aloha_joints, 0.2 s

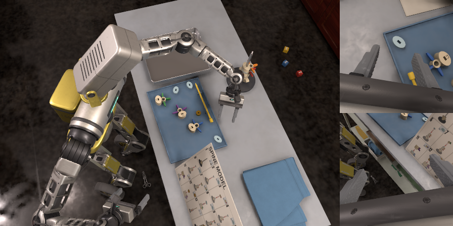R joints -23 54 46 127 -62 93 -75, 283 -286 262, 18 78 -60, 95 3 32, 110. L joints 80 42 -95 60 -48 65 -83, 564 206 131, 6 -66 -75, -100 -7 -1, 57. Torso joints 422. Base. Camera 472 -455 1477, -12 41 -91, 95 30 1
[1.403, 0.739, -1.658, 1.039, -0.840, 1.138, -1.449, 0.52, -0.404, 0.943, 0.804, 2.212, -1.077, 1.629, -1.306, 1.00, 0.422, 0.000, 0.000, 0.000]

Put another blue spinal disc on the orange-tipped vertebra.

[1.370, 0.574, -1.643, 0.834, -0.833, 1.289, -1.626, 0.52, -0.404, 0.943, 0.804, 2.212, -1.077, 1.629, -1.306, 1.00, 0.422, 0.000, 0.000, 0.000]
